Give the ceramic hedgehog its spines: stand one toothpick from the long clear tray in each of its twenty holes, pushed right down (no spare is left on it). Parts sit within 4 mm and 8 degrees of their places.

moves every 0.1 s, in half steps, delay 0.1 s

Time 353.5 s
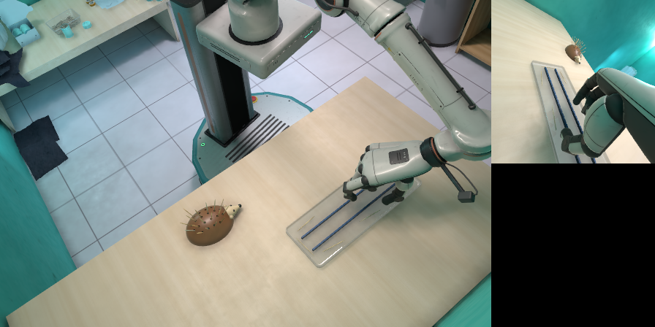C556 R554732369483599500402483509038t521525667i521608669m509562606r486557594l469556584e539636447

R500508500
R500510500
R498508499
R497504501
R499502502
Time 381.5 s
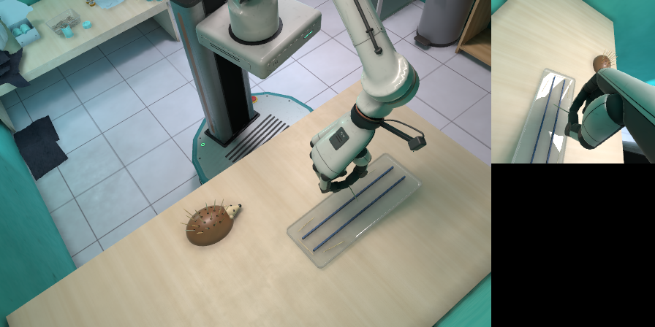C556 R538713370522597506407523470000t524558655i527573656m509562600r486558589l470556580e513595465

R458472496518532495500
R457474498519534493500
R458478496519534493500
R455478497519532491500
R457480498519532491500
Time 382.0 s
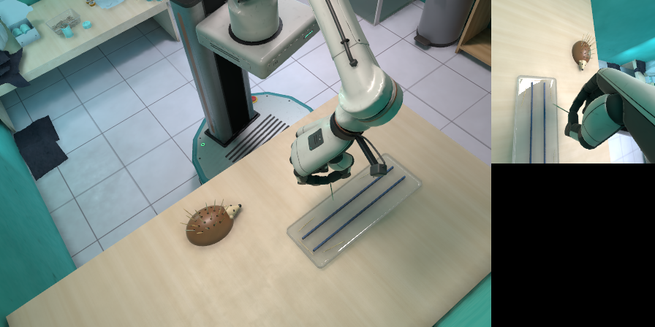C556 R527706370531594513405531504000t524558655i527573656m509562600r486558589l470556580e508599458

R457480498518532490500
R457482498518532490500i501497498
R456484500517532488500
R456486500517532488500
R456486500517532488500
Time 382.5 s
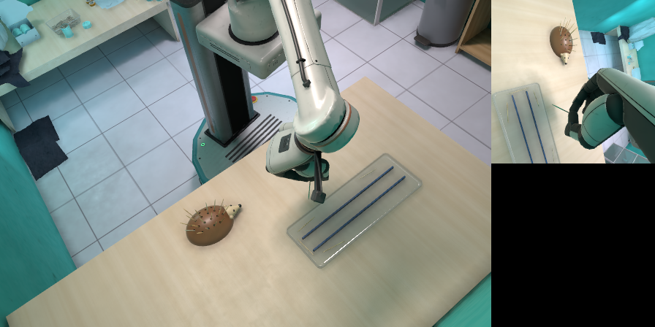C556 R517701369545588516415536538000t524558655i527573656m509562600r486558589l470556580e501604451

R458486501517532486500
R457488502517532486500
R457488502516532485500
R459490503514532484500
R459490503514532484500
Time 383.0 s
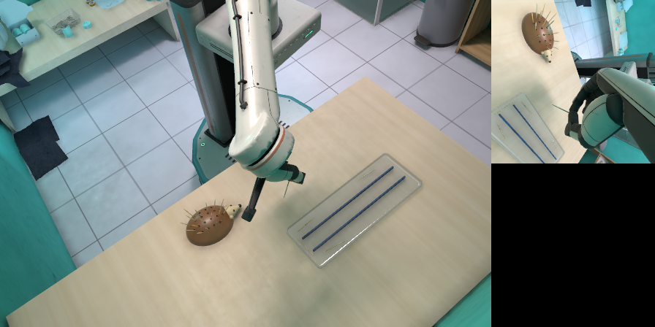C556 R506697368560579512436538567000t524558655i527573656m509562600r486558589l470556580e491610444

R457490502514530484500
R459490503513530482500
R459492503511532481500
R460494506510530483500
R460494506510530483500
